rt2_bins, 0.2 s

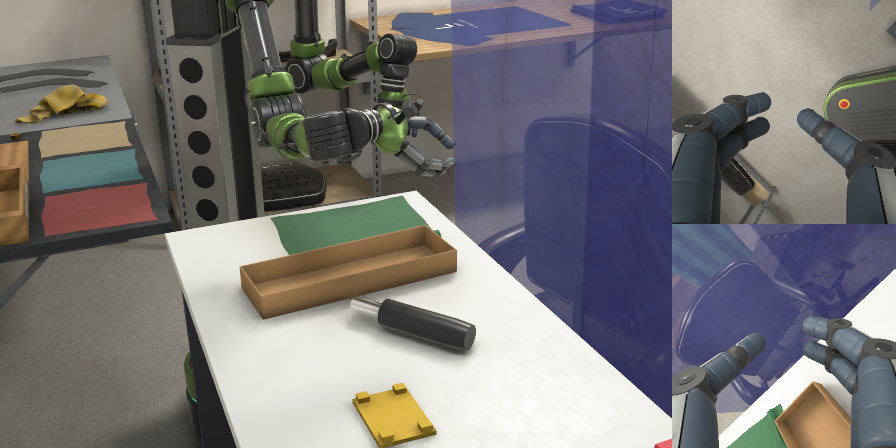R 578 -544 1065, 81 35 -47, 8 -86 -50, 31, tips 0 -24 145, 12 24 146, -12 24 146. L 361 102 868, 18 38 -91, -37 -83 -42, 22, tips 0 20 145, 12 -19 147, -12 -19 147. Base. Camera 830 -1997 1604, -28 87 -42, 96 28 -5

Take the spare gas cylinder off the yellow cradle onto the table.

0 132 122 120 107 123 128 132 128 114 128 128 142 128 128 142 128 128 128 128 128 128 128 210 128 128 128 128 128 128 128 128 128 128 128 128
